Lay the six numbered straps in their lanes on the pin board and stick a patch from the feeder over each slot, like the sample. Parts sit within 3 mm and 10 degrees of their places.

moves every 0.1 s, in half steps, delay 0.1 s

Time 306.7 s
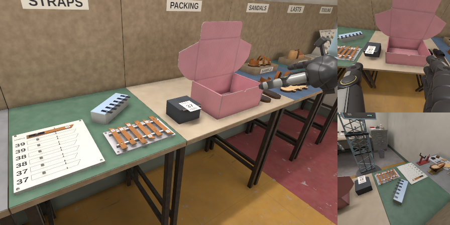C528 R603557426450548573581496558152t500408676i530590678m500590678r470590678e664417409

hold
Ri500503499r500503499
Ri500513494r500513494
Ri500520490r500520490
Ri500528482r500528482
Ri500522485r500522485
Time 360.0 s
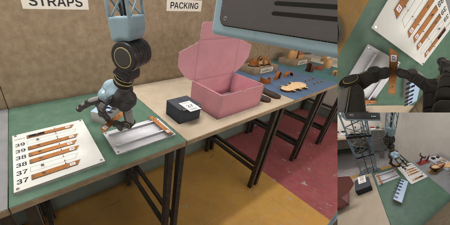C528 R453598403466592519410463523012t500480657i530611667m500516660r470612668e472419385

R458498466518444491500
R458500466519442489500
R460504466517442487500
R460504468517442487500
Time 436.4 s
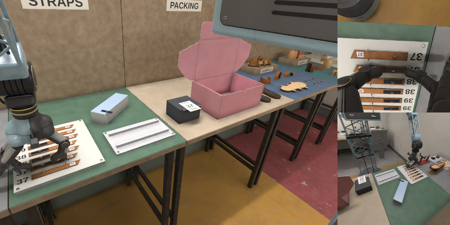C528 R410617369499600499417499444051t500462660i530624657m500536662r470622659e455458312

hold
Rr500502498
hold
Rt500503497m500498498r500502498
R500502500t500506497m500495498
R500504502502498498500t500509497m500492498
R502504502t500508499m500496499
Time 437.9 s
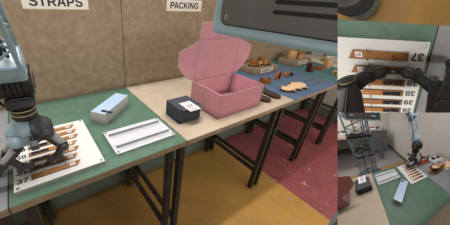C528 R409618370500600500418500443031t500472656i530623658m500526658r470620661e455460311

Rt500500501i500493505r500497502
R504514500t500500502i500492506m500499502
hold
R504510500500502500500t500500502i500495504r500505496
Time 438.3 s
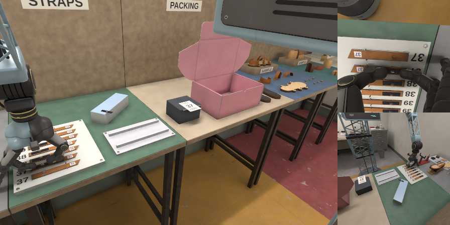C528 R409619370500600500418500443027t500473655i530615665m500523657r470611668e455461312

R506490504500504504500t500498502i500501499m500502502r500509493
R510468510502506510500t500493503i500509494m500507503r500508494
R511456519503510516500t500491502i500514490m500510502r500515488
R513458523503512518500t500492501m500509501r500512490
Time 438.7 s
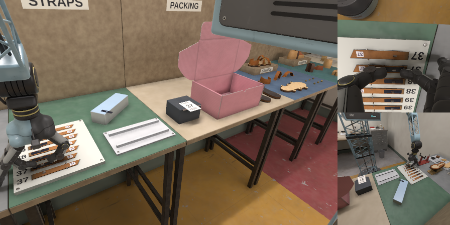C528 R410615371495600501416496446033t500470657i530617664m500527659r470614666e455452313

R513468525503514520500r500509492e499430556
R511470525503514520500e503424570
R515468529503514518500i500502498
R520470537503514518500e505466522
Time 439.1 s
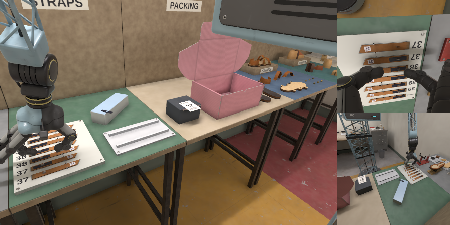C528 R412608376482598505412486454046t500464658i530623659m500534660r470624658e455440323

R522472543503516518500i500502498e503494478
R522474547503516516500i500503497e501520446
R525472557503518516500e501526448
R534472578503522518500e497526482
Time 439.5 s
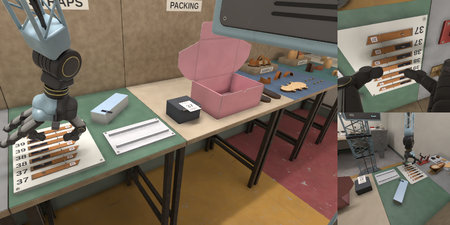C528 R417602385471595509410476464047t500464658i530622659m500534660r470625657e456438320

R539474594503524516500e495518518
R543480602502524510500e494508544
R545488600498526504500
R545492602496526498500
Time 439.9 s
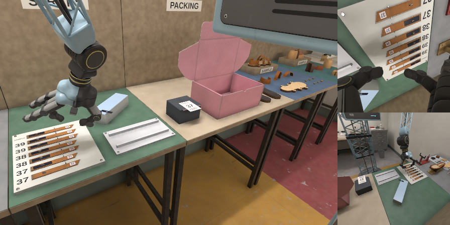C528 R425597403464592516408467479047t500464658i530622659m500534660r470625657e455441323

R543500600492526492500e502492592
R541506596489528485500e504502588
R536510586487528483500e508500592
R529512571485524481500e506510574
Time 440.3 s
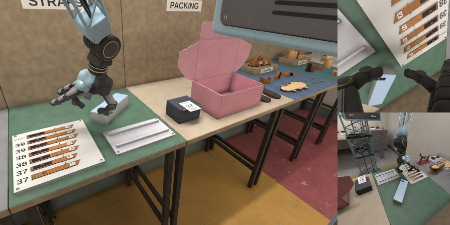C528 R434597425472594518404471500047t500464658i530622659m500534660r470625657e455440342

R523514557485522481500e503524552
R520516545485522481500e500538538
R514520537487520481500e500542532
R513526529487516483500e499550522
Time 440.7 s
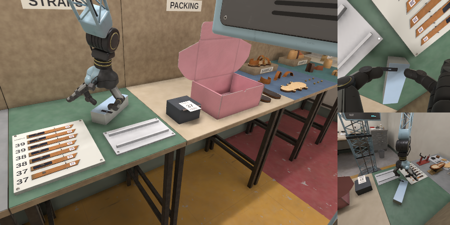C528 R439600438487599511403485519047t500464658i530622659m500534660r470625657e456444355

R507520516490512490500e499538514
hold
hold
R500500498500500500500
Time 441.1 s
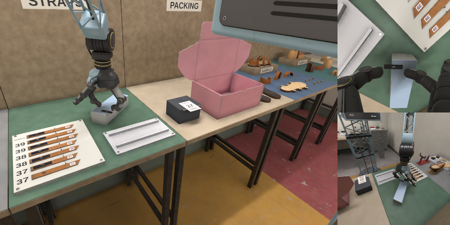C528 R441604442496600505404494528047t500464658i530622659m500534660r470625657e456451359

hold
hold
R498504498
R498514498500502500500
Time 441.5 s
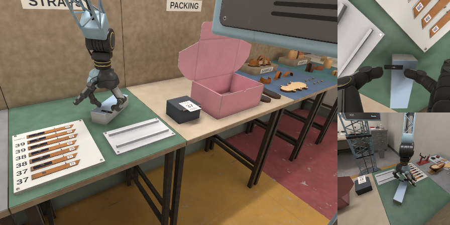C528 R441604441496600505404495528047t500464658i530622659m500534660r470625657e456452359

R500522498
R500520498
R500512500
hold
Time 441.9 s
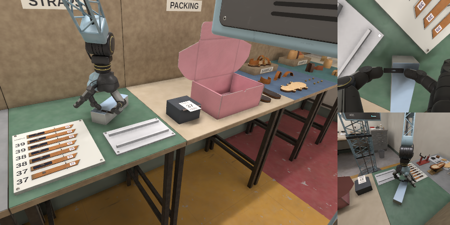C528 R440607441496600505404495529047t500464658i530622659m500534660r470625657e456455359

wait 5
R500502500
hold
hold
hold
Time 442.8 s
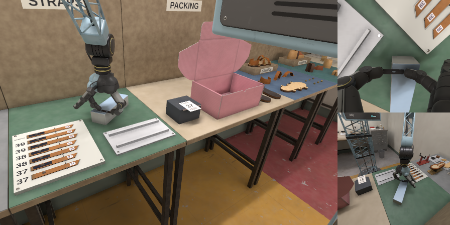C528 R440608441496600505404494529047t500464658i530622659m500534660r470625657e456455359

hold
R502500500
R502502500
R502502500
hold
Rm500500501
hold
Rt500501500i500502498m500498501
Rt500504500m500495500
hold
Ri500503497m500495500
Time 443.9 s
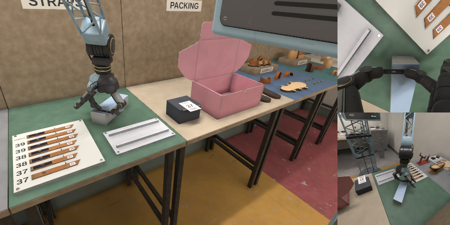C528 R440608441495600505404494529045t500465658i530621660m500533660r470625657e456455359

Rm500499500
Rt500503499i500502498m500497499r500497503
Ri500498501m500496499r500493506
Rt500503499i500496503r500493506
Ri500497503r500492506
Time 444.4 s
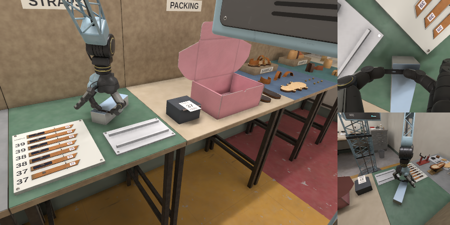C528 R440608441496600505404494529042t500468657i530618663m500532660r470621660e456455359

Ri500499501r500492506
Rr500492506
R500498498502498502500r500492505
R498482490506494506500
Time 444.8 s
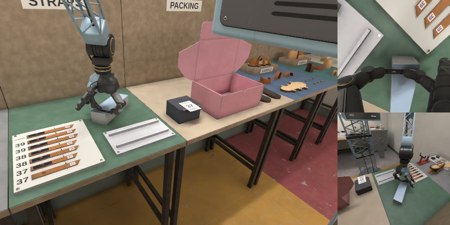C528 R440608441496600505404494529041t500468657i530615665m500532660r470613666e456455359

R493464478509488512500
R488462461513482517500t500502500i500499501m500497499r500497502
R486470449513478517500
R485476445513478517500e498460454
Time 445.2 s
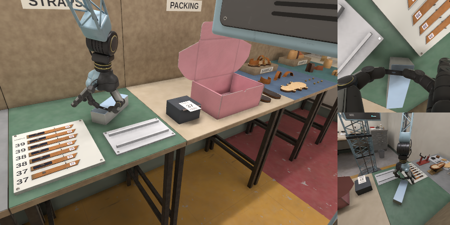C528 R439602437487599511403485520039t500469657i530615666m500530660r470607670e456445357

R481478437515478519500t500503499e492482422
R474480417515476519500e489500391
R469484400513474517500e493504388
R467490396511472513500m500496499e498510386
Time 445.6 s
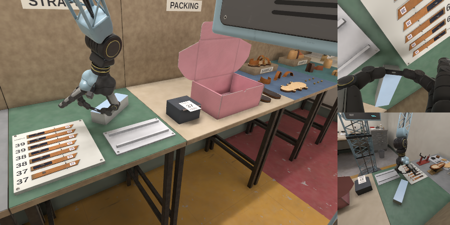C528 R435598422472595517404472502038t500469658i530614666m500530660r470605671e455440341

R465496394508474506500e503508394
R465502392504474502500e507508402
R465508392500474498500e510498420
R465514394498474492500e511490440
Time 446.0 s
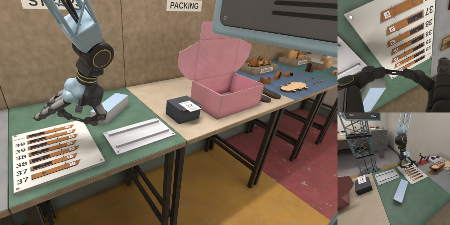C528 R428596400464592516407467481038t500469658i530614666m500530660r470605671e456441318

R465520398497474486500e510482462
R468524410497476482500
R472528421495478478500
R477528439495480478500e497492520
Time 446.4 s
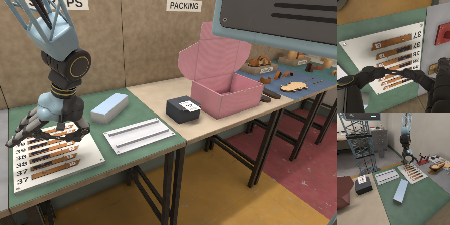C528 R421601378470595509410475464038t500469658i530614666m500530660r470605671e457439309

R482528457495482478500e496518498
R488532463495482478500e497544474
R488530467495482478500e500562456
R491532474497484478500e502568454
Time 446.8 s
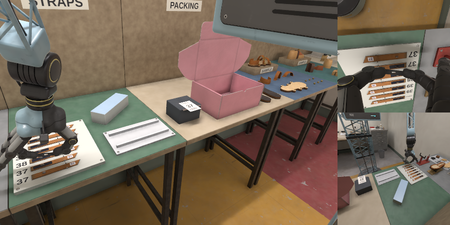C528 R416607366485599503413488452038t500469658i530614666m500530660r470605671e457442309

R493538480497488480500e501566470
R496536490497492486500
R498520498498496494500
hold
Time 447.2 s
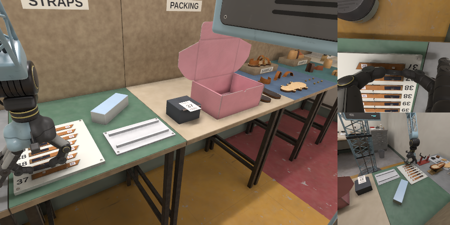C528 R415615362499600499417499444038t500469658i530614666m500530660r470605671e457455302

hold
hold
hold
R504500500500496500500
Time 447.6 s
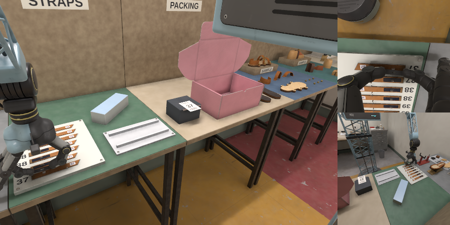C528 R415615362499600499417499444038t500469658i530614666m500530660r470605671e457456302

R506502498500492500500
R506504498500490500500
R504504498500490500500
R502504498
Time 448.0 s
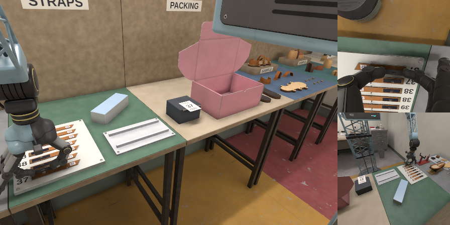C528 R416616361499600499420499440038t500469658i530614666m500530660r470605671e457456303

R502504498
R502506500
R500506500
R500506500
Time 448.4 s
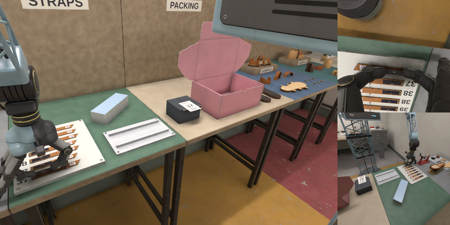C528 R416617361499600499422499438038t500469658i530614666m500530660r470605671e457457303

R500506500
R500504500
hold
hold
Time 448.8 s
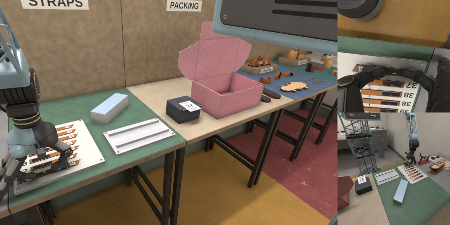C528 R416618361499600499422499438038t500469658i530614666m500530660r470605671e457458303

Rm500497499r500501499
R500498500t500499500i500504497m500499500r500507496
R500496500t500495502i500507494m500504502r500515490
Rt500493502i500510491m500506503r500517488
R500496500t500493502i500508493
R500496502m500504501r500507494
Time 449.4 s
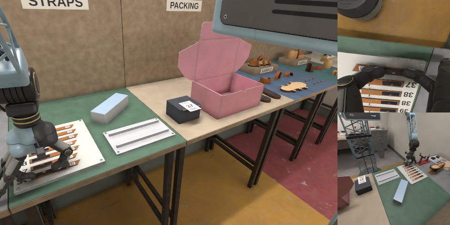C528 R416618361499600499422499438043t500466659i530617663m500532661r470618663e457457303

R500496500
R502496500i500505496
hold
hold
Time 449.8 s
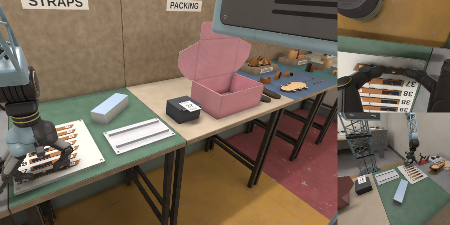C528 R416617361499600499422499438051t500462660i530623658m500536662r470625657e457456303

Ri500501499
hold
R500498502t500502498m500498498
R496500504500508500500t500506498m500495498
R494500506502516498500t500509498m500492498
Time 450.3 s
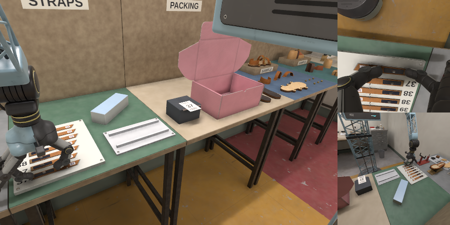C528 R416617361499600499421499438049t500462659i530625657m500535661r470625657e457457303

R496502504t500509499m500496499
R498504502500504500500m500496500
R500504502t500502500m500499500
R502504502t500502500i500497502m500496499r500498501
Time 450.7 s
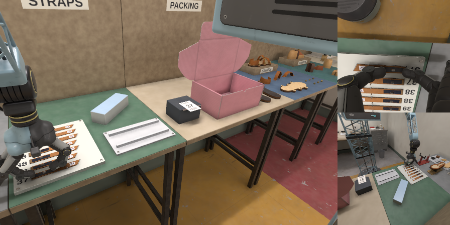C528 R415617362500600500417500444036t500471658i530625657m500530660r470625657e457458302

R502508500t500499500i500499500m500499500r500500499
R502512500i500501499r500501499
R500512500t500501499i500499501m500497499r500498502
R502516500i500496504r500495504
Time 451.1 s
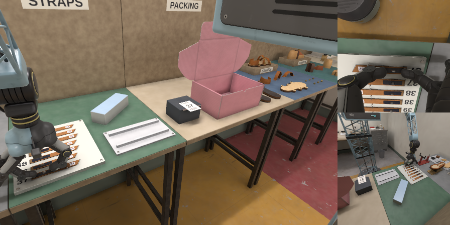C528 R415618362500600500417500444033t500471657i530623658m500527659r470624657e457459303

Ri500493506m500497500r500493506
Ri500492506r500492506
Ri500492506r500492506
Ri500492506r500492506
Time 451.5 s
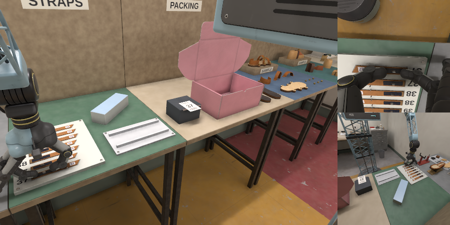C528 R415619362500600500417500444029t500472656i530617663m500524657r470617663e457460303

Ri500492505r500492505
R500506498t500500503i500495503m500501503r500495503
R500486498t500492511i500503498m500509510r500503498
R500462500t500479518i500512491m500521517r500512492
